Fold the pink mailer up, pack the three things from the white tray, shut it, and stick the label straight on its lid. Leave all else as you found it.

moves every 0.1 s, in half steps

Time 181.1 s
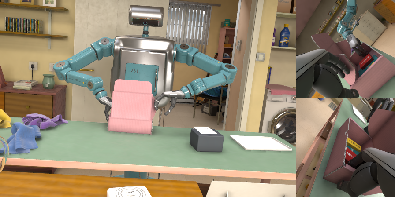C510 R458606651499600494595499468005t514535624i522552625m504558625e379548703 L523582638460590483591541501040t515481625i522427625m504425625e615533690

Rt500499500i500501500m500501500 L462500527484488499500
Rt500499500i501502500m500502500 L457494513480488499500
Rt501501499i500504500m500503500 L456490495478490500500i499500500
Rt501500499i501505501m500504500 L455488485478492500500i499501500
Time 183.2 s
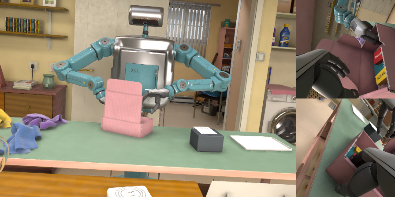C510 R459606651499600495594499467023t515530625i521573626m504563625e380549702 L505579628467577445591541503040t515481625i521426625m504425625e606544686

Rt500505500i500493500m500495500 Lm499500500
Rt500505500i500493500m500495500 L498500500
Rt500500499i500493500m500495500 L498500500500502498500
Ri500493500m500495500 L502502496502508498500m501500500
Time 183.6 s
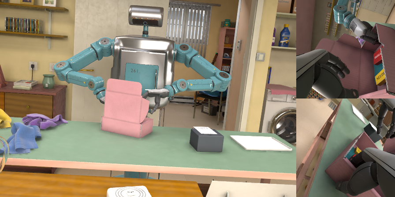C510 R459606651499600495594500467012t515534625i521564626m505557625e380549702 L504579629467577445591541503040t515481625i521426625m503425625e606544685

Ri500493500m500497500 L503502492504514500500e504452474
Rt500499500i500493499m500500499 L500500494504520502500m501501500e499422458
Rt500499500i500493499 L509500483504514500500e497408454
R500504500i500493500 L520504468504506494500e496460478
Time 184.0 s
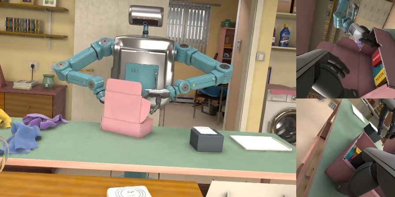C510 R459606651499600495594500467010t515531624i521556626m504555625e380548702 L505580627462578451591541493040t515481625i521426625m504426625e606530678

R500506500t500505499i500497499m500499500 L516504477508512497500e497532508
R500506500t502518495i499489495m500494498 L507500491508520501500
R498508500t503529488i498483490m500491496 L505496492506522504500
R500510500t504531486i498481489m500491495 L505498482506524500500
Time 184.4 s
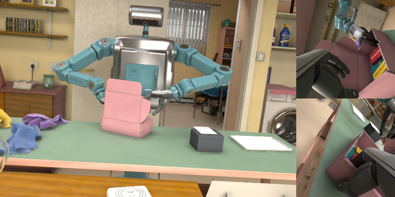C510 R459606651499600495594500467004t516534624i523553625m504553624e380549702 L507580623458581458590540486040t515481625i521426625m504426625e605536679

R500514502t503531486i496479489m500491495 L502500474508528499500
R500514504i493481490m501492496 L490498477508526499500
L477496486506520500500
Ri498480490 L469494486500510500500
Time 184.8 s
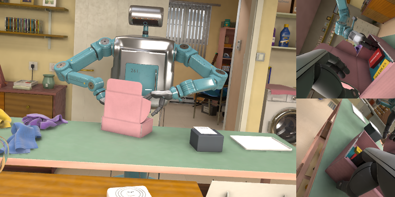C510 R459607651499600495594499467003t516535623i521553625m505552624e380549702 L505579620451582471587541472040t515481625i521426625m504426625e597540674

L465496485494502500500
L466500480490496503500
L468504480486494505500
L472504480486492505500
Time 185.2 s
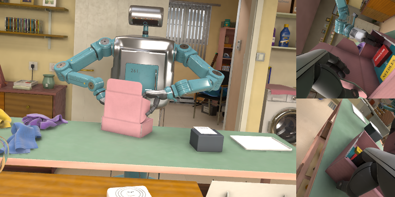C510 R459607651499600495594499467003t515535623i520553624m505553624e380549702 L498579616450580465586541470040t515481625i521426625m504426625e592542672

L479504482488494503500
L487504487t500499499
hold
Lm499498500
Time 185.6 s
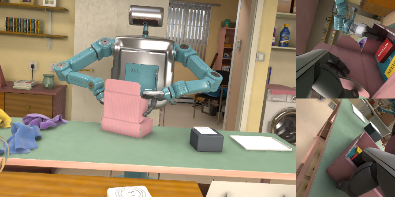C510 R459607651499600495594499467003t515535623i520553625m505553624e380549702 L496579613450577460586541470040t515481624i521426625m504426625e590543671

hold
hold
R500516500 L508496499502504500500
R500518500 L518490505506510498500t500498500m500498501
L523486510508514497500t500499500e510480495
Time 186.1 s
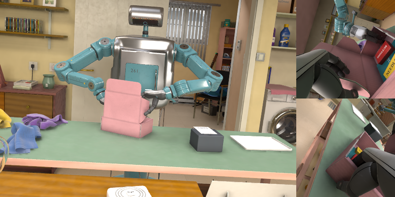C510 R460607651499600494594499467003t515535623i520553625m505552624e380549702 L498578614449578464585540467040t515480624i521426625m504425625e591543671

L517484517510514497500m500500501e510480495
L502490522508514497500m500501500
L486494525506512498500
L473496520502510498500
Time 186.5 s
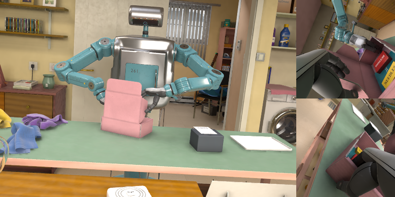C510 R460607651499600494594499467003t515535623i520553625m505552624e380549702 L497576620448581472583541461041t514481624i521426625m504425626e591540670

L467496514500510500500t501500501
L460496507498510502500
L460496497494506504500t501498500
L459498489492506505500t501497500
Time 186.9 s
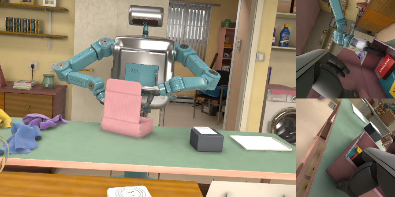C510 R460607651499600494594499467003t515535623i520553625m505552624e380549702 L490575621445579473580541456043t516484625i521426625m504425626e587541668

L463500483492506505500t500496500
L466502478494506502500t500495500
L472502476496506502500
L478504476496506502500t499495499
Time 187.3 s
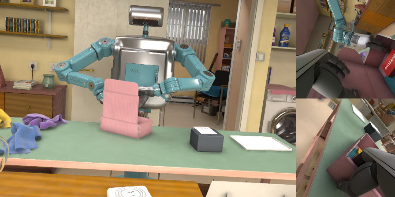C510 R460607651499600494594499467003t515535623i520554625m505552624e380549702 L483575617442577473577541450041t516481625i521426625m504425626e579542665

R498518502 L484506477496504502500
L491504485t498497499
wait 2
Lt497500500
L498502498
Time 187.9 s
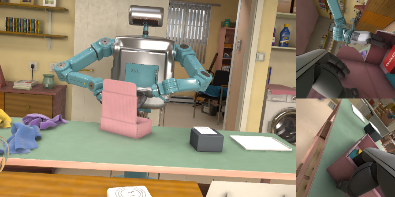C510 R460607651499600494594499467003t515535623i520554625m505552624e380549702 L482575614441576473576540449038t517479624i521426625m504425626e575543664

R496514502 L504500506504500496500t496501500e510488499
R494506500 L517500519511498487500e526476498
R494502500 L534498522517494483500e536472501
L545500513519492485500t498501500e536476503
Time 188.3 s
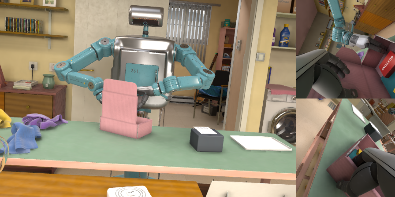C510 R459607651499600495594499467003t516536623i520554625m505553624e380549702 L485575618447582477580538453039t514479624i521426625m504425626e579539664

R496500500 L555500512519490487500t499501500
R498494500 L562498526519488485500t500501500
R500492500500494502500 L557494540515482487500t502501500
R500494500500488500500 L542494553514474493500
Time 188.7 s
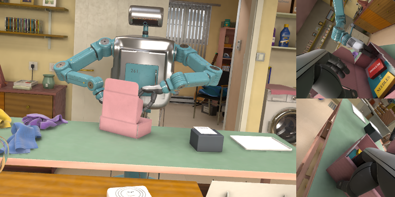C510 R459606651498600495595500468003t516535623i520554625m505553624e380548702 L498575623458589482587535466040t513480624i521426625m504425626e590534667

R500498500500482500500 L529494562512468497500
R500498500500480500500 L523494571512464499500e569462541
R500498500500480500500 L523490571512464501500e563452538
R500498500500482500500 L521488567512464503500e553452534
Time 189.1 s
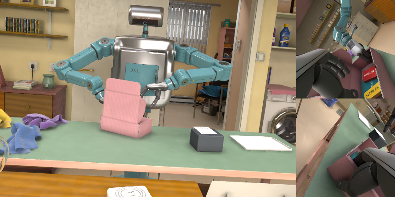C510 R459605651499600495598500481003t516536623i519555625m505552624e381547700 L503573636464591480593535492040t515481624i521426625m504425626e605527675

R500500498500482500500 L514484555514464503500e538468529
R500500498500480500500 L501472538514464505500e524498526
R500500500500480500500 L491464517512462505500
R500498500500480500500 L479454493512460505500
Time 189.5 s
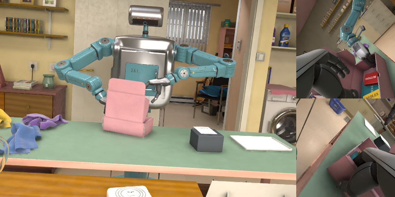C510 R459605650500600495600500494003t516536623i519555625m505552624e382547698 L505568645466592479591538519040t515481624i521426625m504425626e610525681

R500498498500480500500 L470446478511460507500
R500498498500480500500 L466440468511460509500
R500500500500480500500 L465440466509460509500
R500500500500480500500 L466444468509464507500
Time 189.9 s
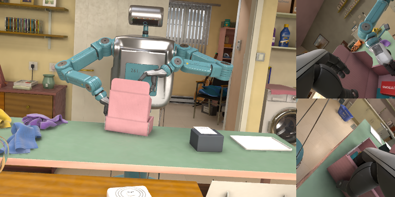C510 R459605650501600495600500509003t516536623i519555625m505552624e384547696 L498556639468592476579540546040t515481624i521426625m504425626e604529675

R498500500500484500500 L474456476507472508500
L487478487
R500498500 L498494496
Rt501529487i500477489m499491496
